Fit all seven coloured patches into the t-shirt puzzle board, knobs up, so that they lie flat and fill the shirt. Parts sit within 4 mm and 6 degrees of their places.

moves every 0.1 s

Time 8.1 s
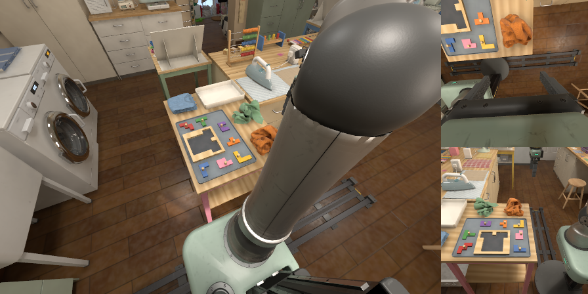C553 R568594364500600500591500542110e529519283

R500500500500500500481
R498503500500499500500
R494507500500497500463
R486517500500492500500
R476530500500486500480
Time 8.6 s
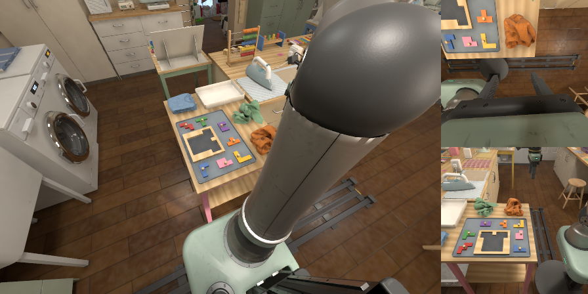C553 R563600364500600500586500550056e529519283

R468540500500482500500
R464544501500480500481
R463545500500479500500
R462546500500479500500
R463546500500479500500
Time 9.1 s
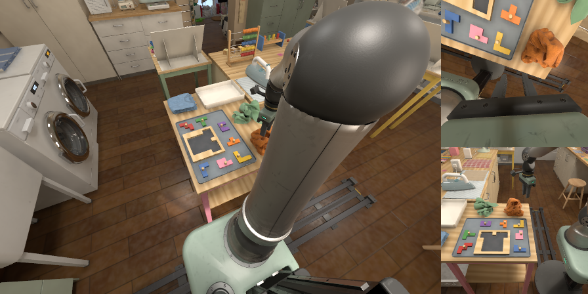C553 R543625364500600499560500580032e528520287

R463546501500479500500
R463545501501479501500
R465543500501480501500
R470533500500483500500
R476521500500487500500
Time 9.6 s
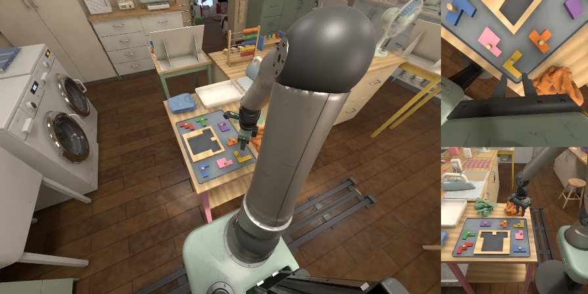C553 R524647363500600499527500596032e529523300

R485514500500492500500
R493513500500496500500
R497510500
R500504500
hold
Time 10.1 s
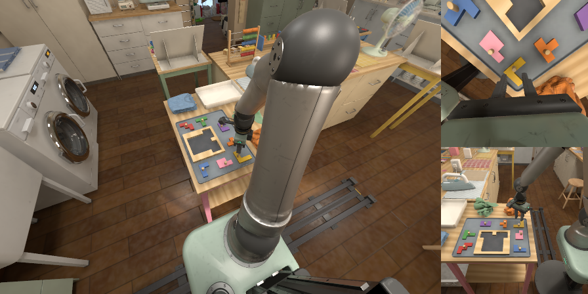C553 R521652363500600500522500598032e529525305

hold
hold
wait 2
R500508499
R499517499
R499522499
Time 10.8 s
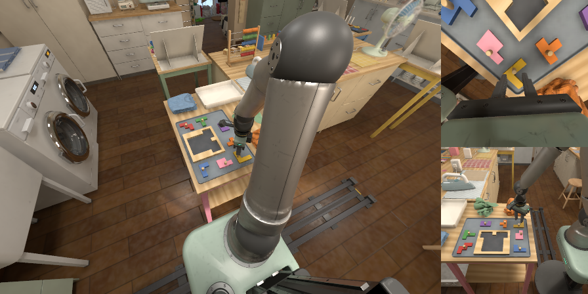C553 R521656363500600500522500598032e529526308

R500523499
R501520500
R500516500
R500511500
R500507500
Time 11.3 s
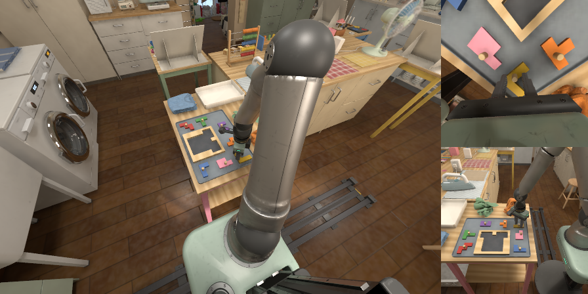C553 R521666363500600500522500598032e530530317

hold
hold
R500500500500500500468
hold
hold
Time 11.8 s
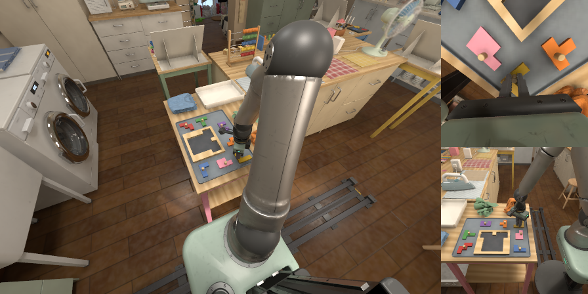C553 R521667363500600500522500598011e530530318

hold
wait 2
R500488500
R499476500
R496473502500503500500
R489476506500508500500
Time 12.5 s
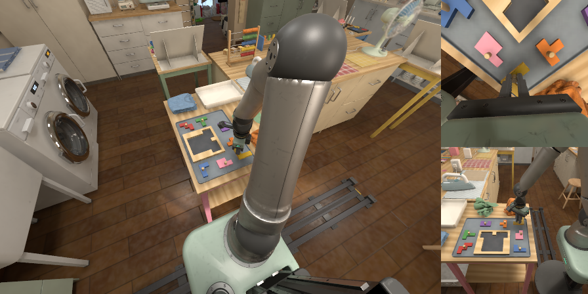C553 R520657364500600500526500597011e529527311

R477484512500518500500
R465493518500527500500
R457500522500532500500
R454500523500535501500
R453500523500536501500
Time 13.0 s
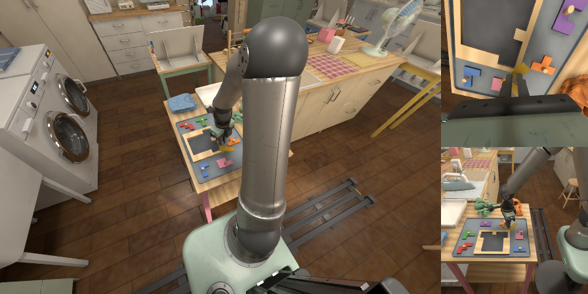C553 R501654373500600500569500573011e519529315

R453500524500536500500
R452500524500537500500e474513518
R453500523500536500500
R455501523500535500500
R457501522501533501500
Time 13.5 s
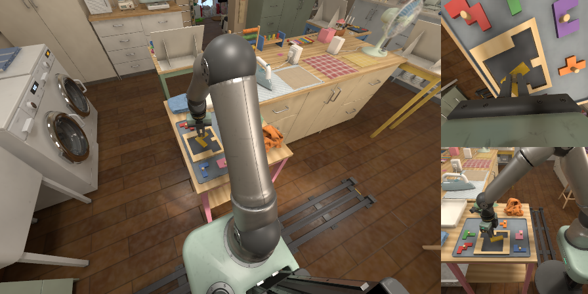C553 R472655387500600499600500505011e503537324

R465502518501527501500
R474504512500520500500
R485506507500512500500
R494507503500505500500
R499505501
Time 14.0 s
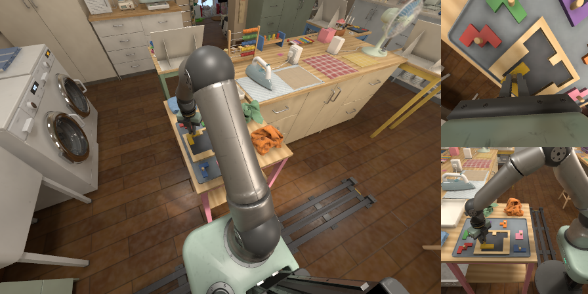C553 R462657392500600499598500479011e494543328

hold
hold
hold
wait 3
R500506501500501500500
R501511501
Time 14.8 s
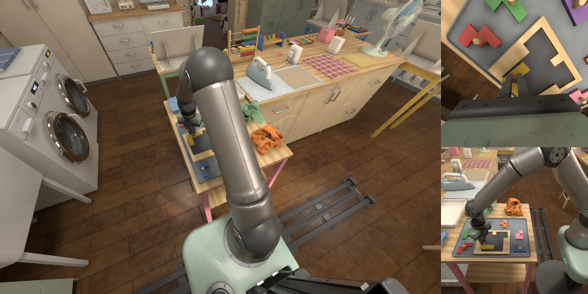C553 R462659392500600499598500478011e494543329

R501513500
R501511499
R500509500
R499507500
R499506500
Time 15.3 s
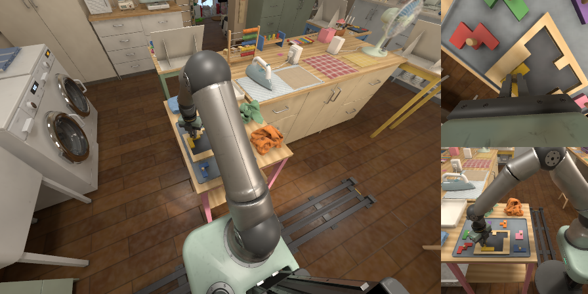C553 R462665392500600499598500478011e493546331

R499506501
hold
hold
R500500500501501500510
hold
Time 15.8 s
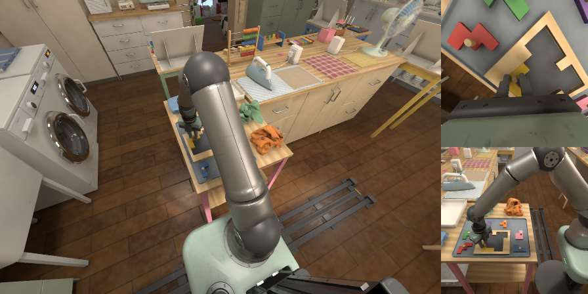C553 R462666392500600500597500477021e492547332

hold
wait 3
R500490500
R500479501500499500505
R498474504500498500500
R494475509500496500506
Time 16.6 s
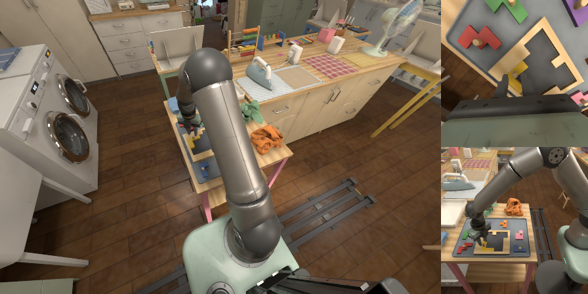C553 R461658393500600500598500478026e493544329

R488484520499490500500
R483493531500485500500
R480499537500483500500
R479500537500482500500
R482503531500485500500
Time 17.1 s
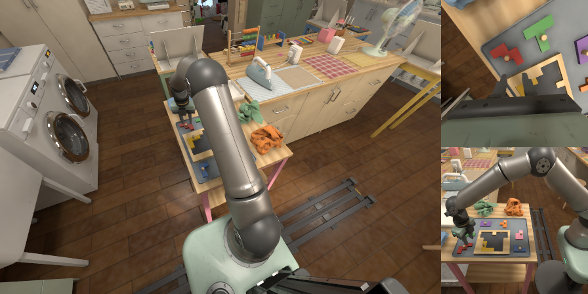C553 R452653409500600500600500506032e491554338

R487506522501489500500
R493507513501493500500
R497509507
R499509502
R500506500
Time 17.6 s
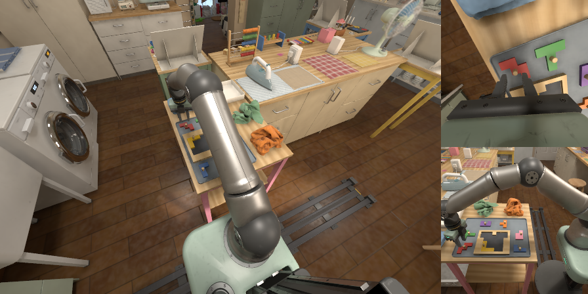C553 R448657416500600500599500517032e488562344

R500503500
R500501500
hold
hold
R501507499
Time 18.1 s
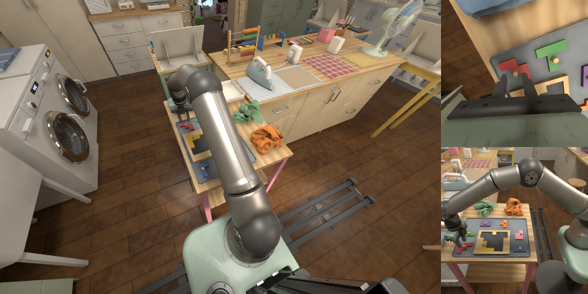C553 R448659416500600500599500517032e488562344

R503515499
R502517500
R501514500
R500511500
R500507500
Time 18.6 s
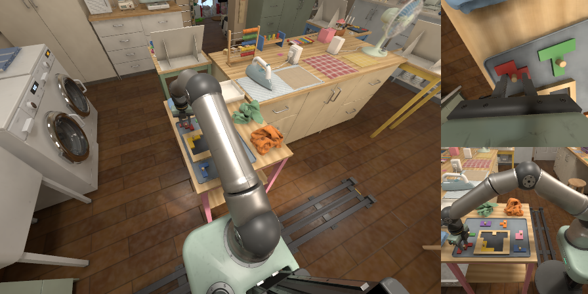C553 R449666416500600500599500517032e488565346

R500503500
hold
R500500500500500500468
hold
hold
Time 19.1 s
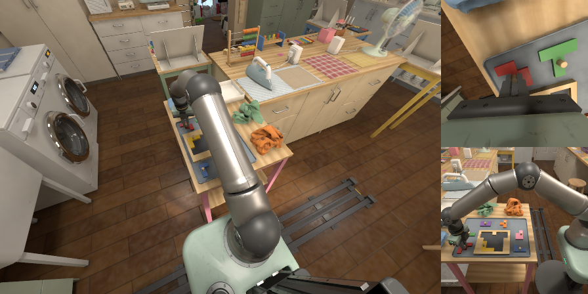C553 R449667415500600500599500517011e487565346

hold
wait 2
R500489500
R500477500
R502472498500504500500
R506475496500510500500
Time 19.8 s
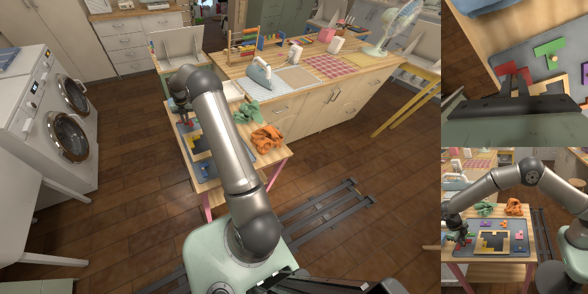C553 R449659415500600500599500514012e489561343

R512484491500522500500
R517493486499533500500
R521498483499539500500
R523499482500543500500
R524500482500544500500
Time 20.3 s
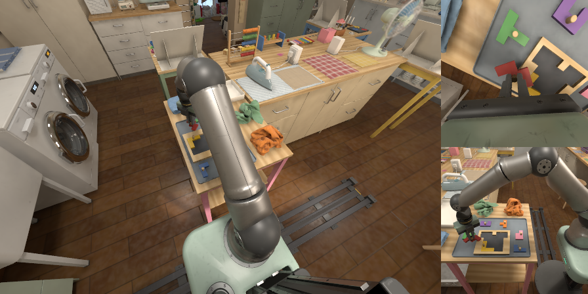C553 R460654407500600500584500446011e490551335

R523500482500544500500
R523500482500543499500
R522500482499540499500
R517502486500533500500
R513504490500524500500
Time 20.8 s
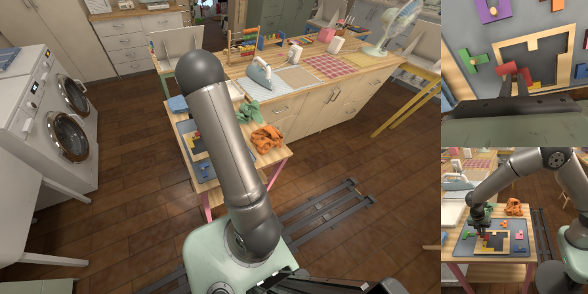C553 R471655398500600500530500405011e489544327

R507506494500514500500
R503508498500506500500
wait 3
R500500500
hold
hold
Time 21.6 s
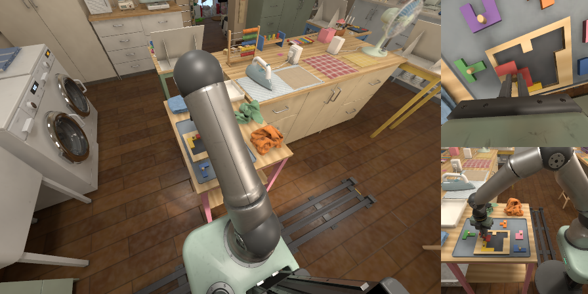C553 R473657397500600500517500401011e489544326

hold
R500500500500500498500
R500500500500500496500
R500500500501499494500
R501499500501499493500
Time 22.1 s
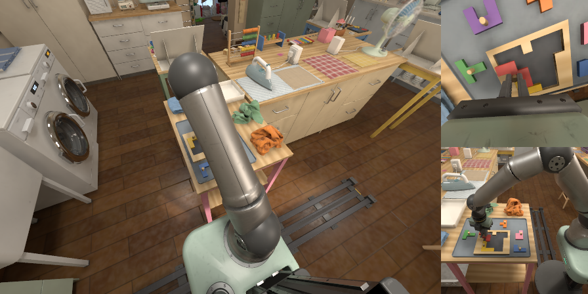C553 R473657397507600501518500402011e486545326

R500499500501500494500
hold
hold
hold
hold
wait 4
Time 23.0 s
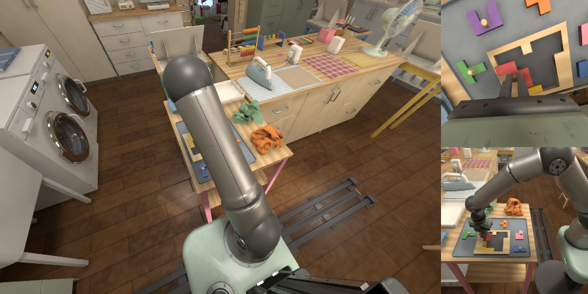C553 R473657397511599502518500402011e484545325

R501506500500499499500
R501512499
R501513499500500499500
R500510500
R500509500
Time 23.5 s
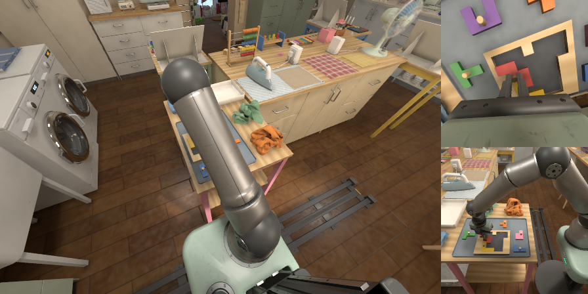C553 R474663397512599502518500402011e482548326

R500508500
R500506500
R499505500
R499504500
hold
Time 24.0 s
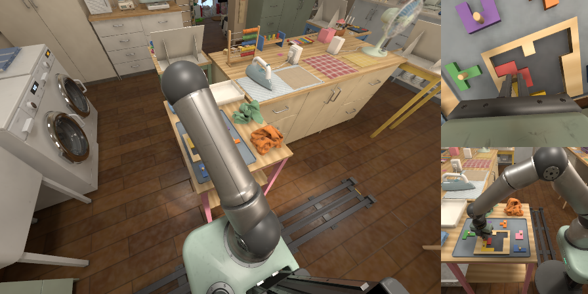C553 R473665397512599502518500402011e481549328

R500501500
hold
R500501500500500500510
hold
hold
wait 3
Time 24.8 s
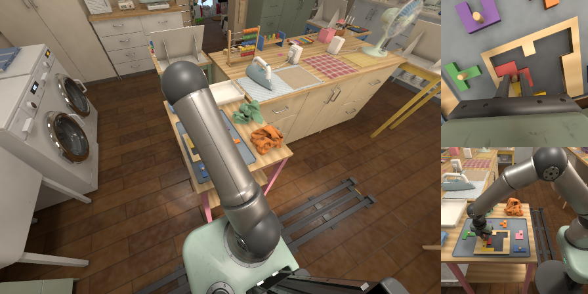C553 R473665397512599502518500402021e481549328

R500489500
R500478499500500500503
R503474496e512485489
R507476490500500501504e514482487
R515484479500500502500
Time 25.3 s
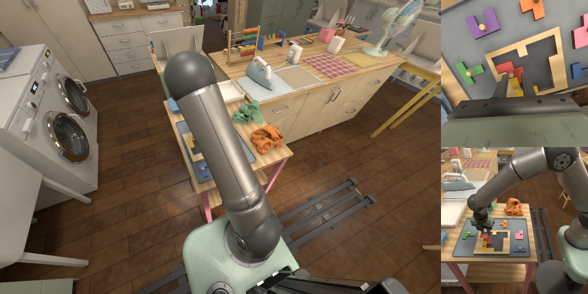C553 R476654393511599502518500402028e485543323

R522493467499500503504
R528498460499500503500
R531500458499500503500
R531500456499500503500
R530500456499501503500
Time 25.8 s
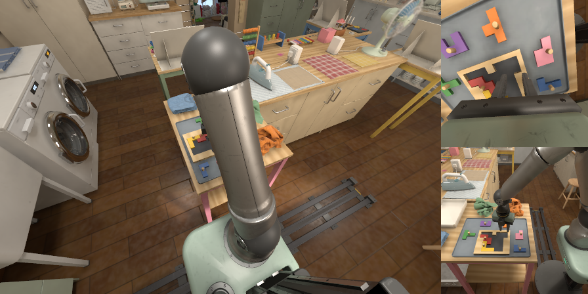C553 R492653371505600501518500402032e498530310

R530500457499501503500
R528501461499500503500
R523503468499500503500
R517505476
R509508486
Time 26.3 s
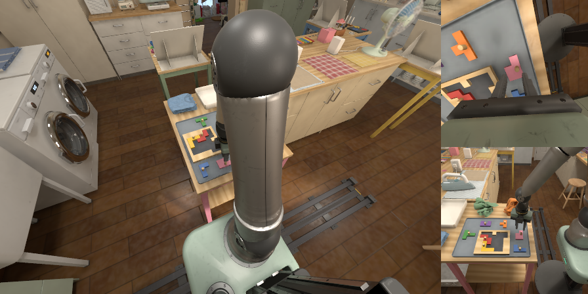C553 R505655353500600500517500402032e509524300

R504509494
R501508498
R500506500
hold
hold
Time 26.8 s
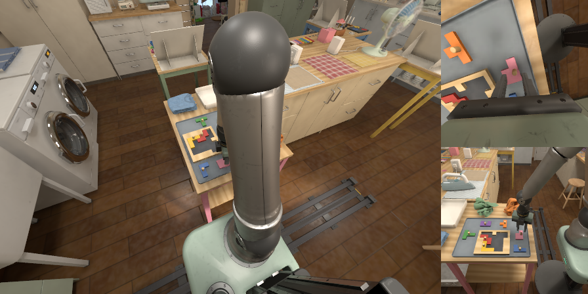C553 R506658352500600500518500402032e508525302

hold
R500508500
R500515500
R500516500
R500514500
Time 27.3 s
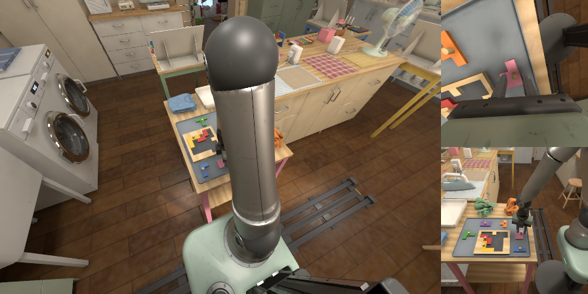C553 R506663352501600500518500402032e506527307

R500511500
R500507500
R500503500
hold
hold
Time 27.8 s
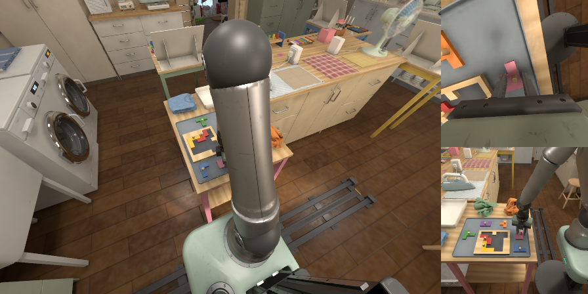C553 R506667352500600500518500402032e505528310

R500500500500500501468
hold
hold
hold
hold
hold
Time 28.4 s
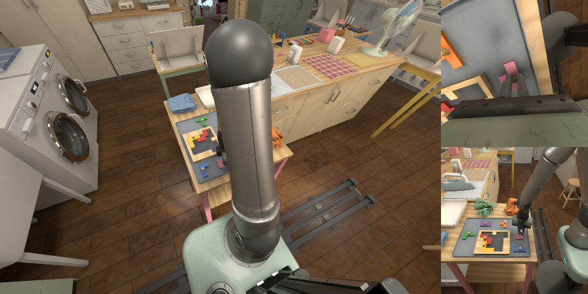C553 R506667352500600500518500402011e506528310

R500488500
R500477500
R500473500500496500500
R498475503500490499500
R495484507500477499500
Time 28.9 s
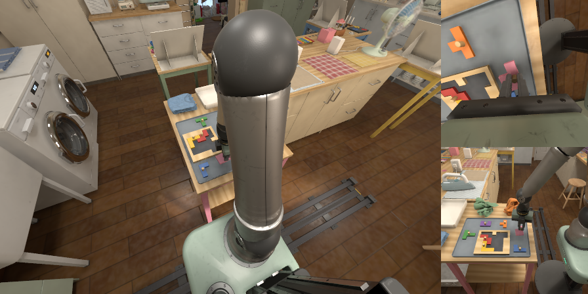C553 R505655353500600500530500405011e510524300

R493494511500465500500
R492499512500458500500
R492500513500454500500
R491500513500453500500
R491500513500453500500
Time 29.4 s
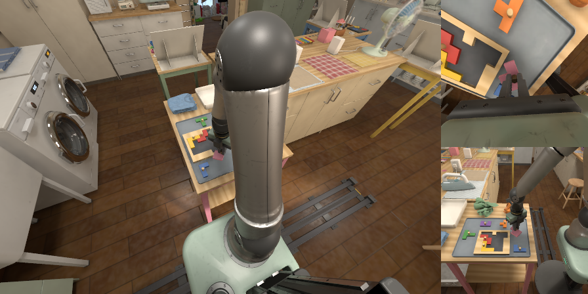C553 R500654360500600500591500460011e511525304

R491500513500454500500
R491500513500453500500
R492500513500453500500
R492500513500453500500
R491500513500453500500
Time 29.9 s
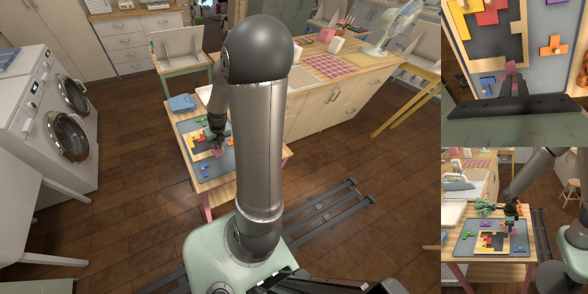C553 R495654367500600500588500548011e512527310

R491500513500453500500
R491500514500453500500
R491500513500453500500
R491500513500454500500
R492500512500457500500
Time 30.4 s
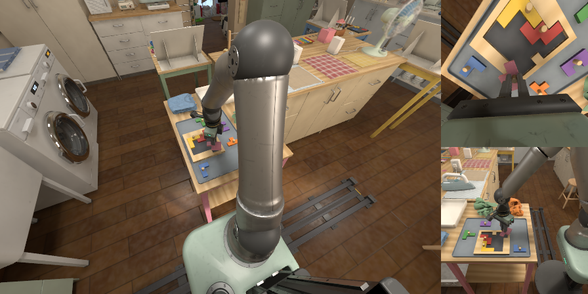C553 R490654375500600500518500598011e515530317

R494502509500465500500
R495504507501474500500
R497507505501485500500
R499507502500494500500
R500504500500498500500
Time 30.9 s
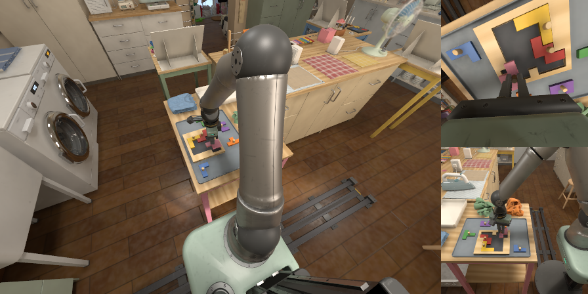C553 R488657377500600501483500599011e517533322

hold
hold
hold
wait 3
R500506500499500500500
R500512500
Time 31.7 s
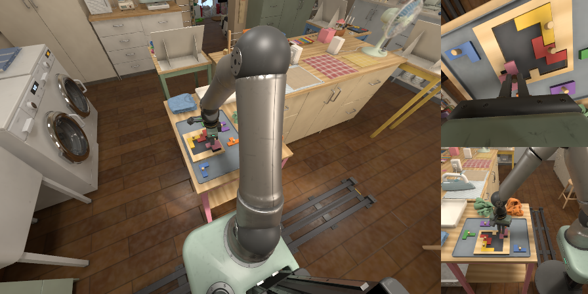C553 R488659377500600500483500598011e517533323

R499513500
R500511500500501500500
R501509500
R500507500
R500506500
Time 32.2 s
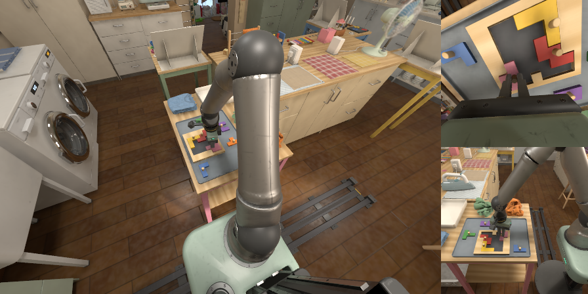C553 R488665377500600500484500599011e516536327

R501506500
hold
hold
hold
R500501500500500500510
hold
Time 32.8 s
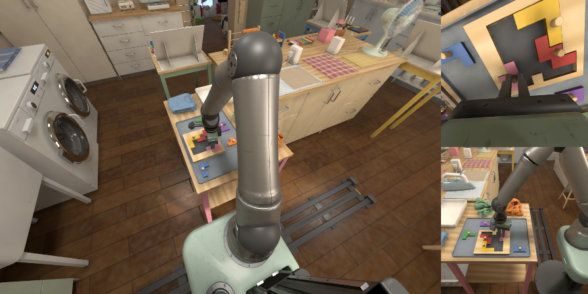C553 R488666377500600500483500599021e515537328

R500500500
hold
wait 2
R500489500
R501478500500501500505
R505474501500504500500
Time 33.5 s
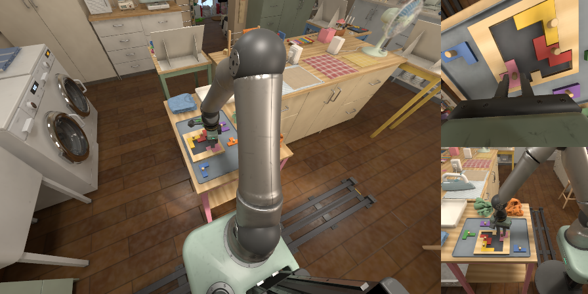C553 R489661377500600500484500599026e516534324

R511476504500510500506
R523484508500522500500
R536493511500534500500
R543498513500539500500
R543500514500540500500
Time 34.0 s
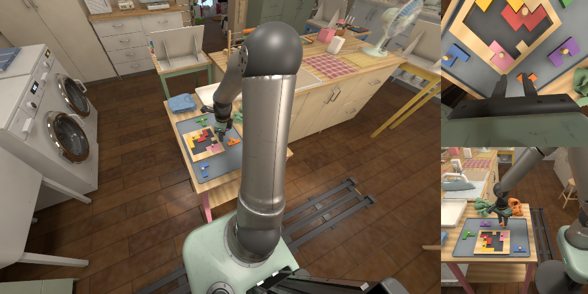C553 R504653382500600500532500595032e520531320

R536503512500534500500
R527505508500525500500
R515507505500514500500
R507510503500506500500
R502509501
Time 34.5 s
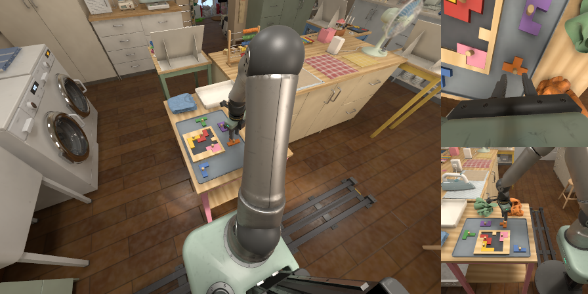C553 R516657387500600500567500574032e522534324

R500506500
hold
hold
hold
R500507500
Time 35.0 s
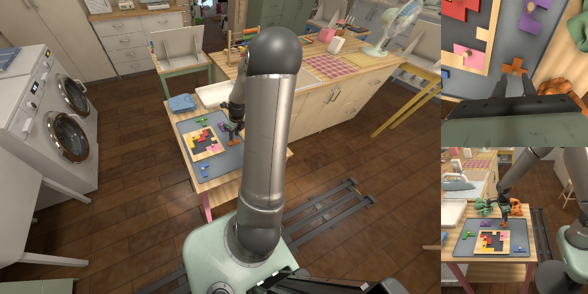C553 R516658387500600500567500574032e522534325

R500515500
R500517500
R500514500
R500511500
R500507500
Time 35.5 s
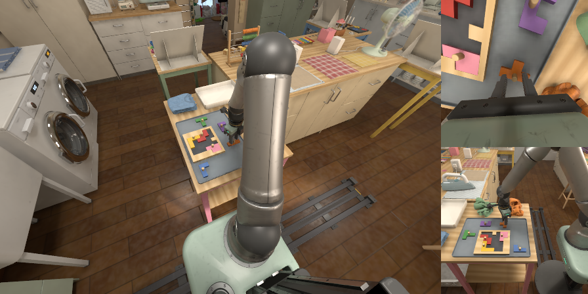C553 R516666387500600500567500574032e522538329

hold
R500501500
R500501500500500500468
hold
hold
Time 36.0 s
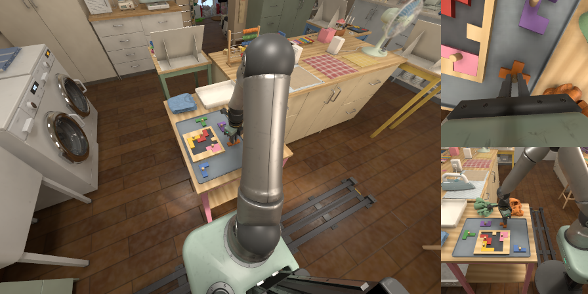C553 R516667387500600500567500574012e522538330

hold
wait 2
R500488500
R499476500
R495472499
R488475499
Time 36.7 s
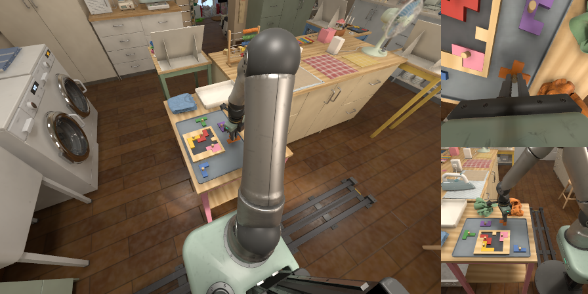C553 R515659387500600500567500574011e522534325

R474484497
R461494496
R453500496
R452501495
R460502495
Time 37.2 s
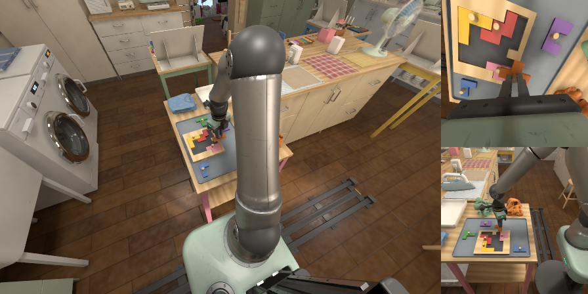C553 R494655384500600500567500574011e513533322

R471504497
R484506499
R493507500
R498505500
hold
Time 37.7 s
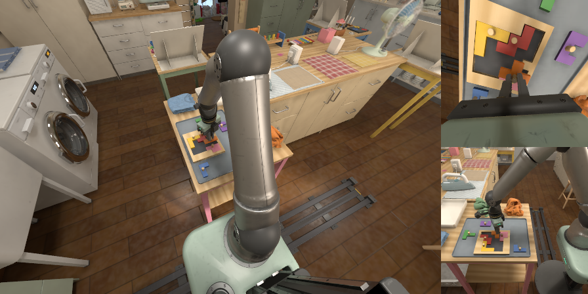C553 R486658383500600500567500574011e509535323

hold
hold
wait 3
R500506500
R500512499
R500513499
